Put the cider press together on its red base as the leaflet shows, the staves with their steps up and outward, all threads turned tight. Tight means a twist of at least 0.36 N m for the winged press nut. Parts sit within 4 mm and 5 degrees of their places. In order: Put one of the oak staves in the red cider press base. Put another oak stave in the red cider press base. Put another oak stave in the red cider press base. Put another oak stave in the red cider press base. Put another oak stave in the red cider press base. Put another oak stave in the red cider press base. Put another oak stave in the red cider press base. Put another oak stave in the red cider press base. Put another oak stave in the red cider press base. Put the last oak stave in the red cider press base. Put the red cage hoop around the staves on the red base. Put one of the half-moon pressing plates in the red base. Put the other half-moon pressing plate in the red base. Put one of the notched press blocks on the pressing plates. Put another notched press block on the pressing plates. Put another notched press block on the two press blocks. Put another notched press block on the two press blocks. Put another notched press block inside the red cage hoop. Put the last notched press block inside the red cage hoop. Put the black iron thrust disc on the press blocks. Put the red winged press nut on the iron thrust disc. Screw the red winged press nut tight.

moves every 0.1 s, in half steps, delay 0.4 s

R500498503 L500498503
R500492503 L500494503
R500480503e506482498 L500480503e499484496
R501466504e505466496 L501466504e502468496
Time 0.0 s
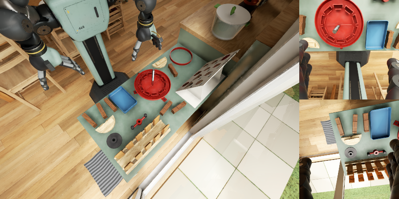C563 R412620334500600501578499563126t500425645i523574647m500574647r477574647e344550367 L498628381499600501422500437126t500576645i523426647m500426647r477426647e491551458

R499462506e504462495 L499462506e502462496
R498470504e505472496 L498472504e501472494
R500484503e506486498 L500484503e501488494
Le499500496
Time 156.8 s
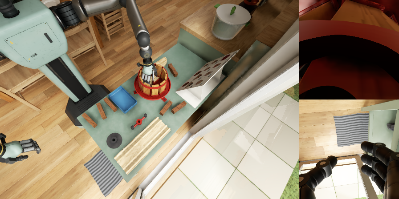C563 R352688268507599507572490569040t500470645i523528647m500528647r477528646e279600287 L506706392516597483559504581084t500559645i523438646m500457647r477457647e469612470

L498436501i500499501m500490500r500490500
L498416501t500500499
L498408501t500498500e493462500
L497410499t500497500i500502500
L496424501t500496500i500503500
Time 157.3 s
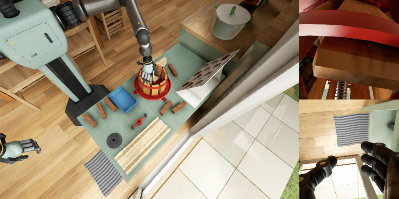C563 R353688268507599507572490569040t500470645i523528647m500528647r477528646e279600287 L507701392516597483559504581098t500563645i523434647m500448647r477448647e469610471

L497442502i500503500
L499468503i500503500
hold
Li500503500
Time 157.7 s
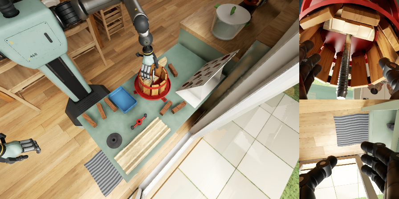C563 R352688268507599507572490569040t500470645i523528647m500528647r477528646e279600287 L506681392516597483559504580099t500561645i523436647m500444647r477444647e467603472

Li500503500
L498496501i500503500
L498484501i500503500
L498466501e496478493
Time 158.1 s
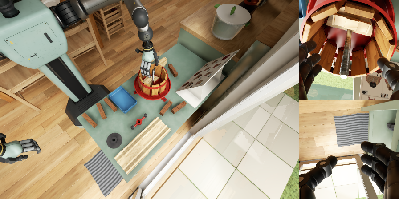C563 R352688268507599507572490569040t500470645i523528647m500528647r477528646e279600287 L506676392516597483559504581097t500558645i523439647m500444647r477444647e467601472

L498448501e491466494
L497438502e490462492
L497446502e491466489
L498462501e491470489
L498480501e495482492
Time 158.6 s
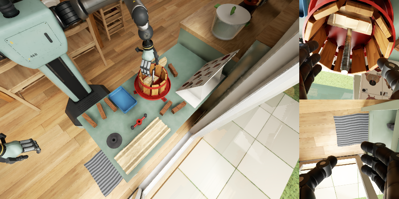C563 R353688268507599507572490569040t500470645i523528647m500528647r477528646e279600287 L507673392516597483559504581097t500558645i523443647m500444647r477444647e466599472

Le498492494
hold
hold
hold
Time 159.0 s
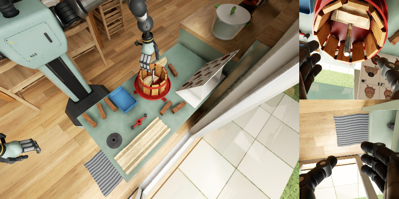C563 R352688268507599507572490569040t500470645i523528647m500528647r477528646e279600287 L506661392516597483559504580097t500558645i523443647m500444647r477444647e464591471

B501505500
B503514500
B506525500
B508535500
B509543500
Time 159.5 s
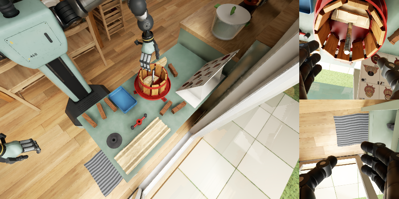C563 R353688268507599507572490569040t500470645i523528647m500528647r477528646e280600287 L506661392516597483559504581097t500558645i523443647m500444647r477444647e464591471

L503502505 B511550500
B513556500
B514561500
B514563501
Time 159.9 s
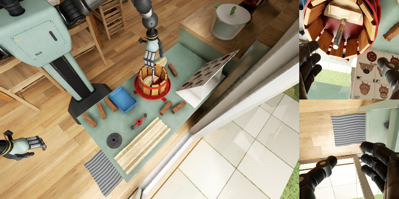C563 R361688273508599507572489569040t500470645i523528647m500528647r477528646e288600292 L514660397516597484559504581097t500558645i523443647m500444647r477444647e472591476

B514565501
B514565500
B514563500
B514561500
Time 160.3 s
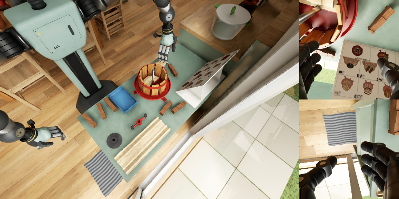C563 R382688286508599507572490569040t500470645i523528647m500528647r477528646e309600305 L536661410516597483559504581097t500558645i523443647m500444647r477444647e493591489

B512555500
B511549500
B510541500
B508533501
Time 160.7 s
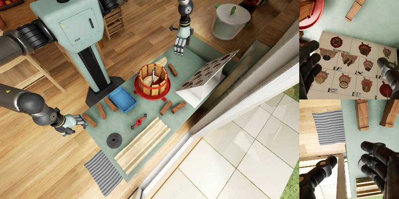C563 R407688302507599507571490569040t500470645i523528647m500528647r477528646e334600320 L561661426516597483559504581097t500558645i523443647m500444647r477444647e518591505

B505524500
B503513500
hold
hold
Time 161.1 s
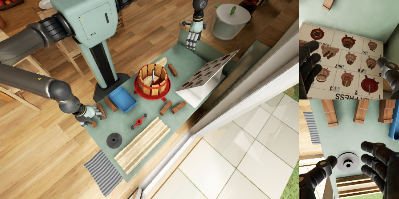C563 R427688314507599507571490569040t500470645i523528647m500528647r477528646e353600332 L580661438516597483559505581097t500558645i523443647m500444647r477444647e537591516

hold
hold
hold
hold
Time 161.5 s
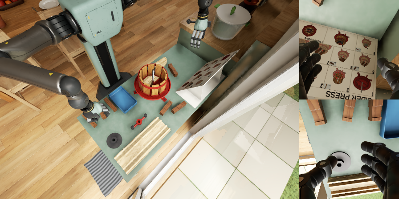C563 R432688317507599507571490569040t500470645i523528647m500528647r477528646e358600335 L586661442516597483559504581097t500558645i523443647m500444647r477444647e543591520

hold
hold
L488506503504514500500t500502500i500499500m500498500r500498500
L480516506509528499500t500505500i500495500m500495500r500494500
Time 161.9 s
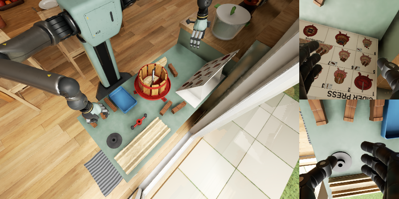C563 R432688317507599507571490569040t500470645i523528647m500528647r477528646e358600335 L586661441516597483559504581097t500558645i523443647m500444647r477444647e543591520

L469526508512546497500t500509500i500492500m500492500r500491500
L459534510515562497500t500508501i500490500m500490500r500490500
L453538512519568500500t500508500i500492500m500492500r500493500
L451538513517570501500t500505500e501496487
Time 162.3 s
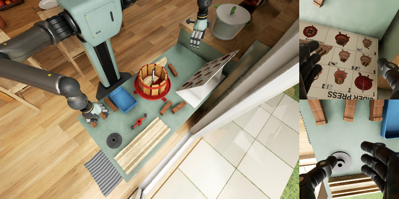C563 R432688317507599507571490569040t500470645i523528647m500528647r477528646e359600335 L585662441515598484562503578097t500558645i523443647m500443647r477443647e543591520

L452540510516570502500e501496490
L452538510514570503500e504502488
L453538512515570505500e505502485
L453540512513572506500e504500483
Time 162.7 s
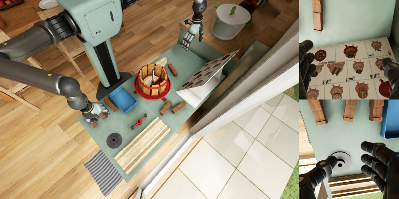C563 R432688317507599507571490569040t500470645i523528647m500528647r477528646e359600335 L577669443511599490589495545117t500567645i523432647m500432647r477432647e543592519

L453540512512572507500e504500483
L453538512510570508500
L453540512511572510500
L453540512509572511500
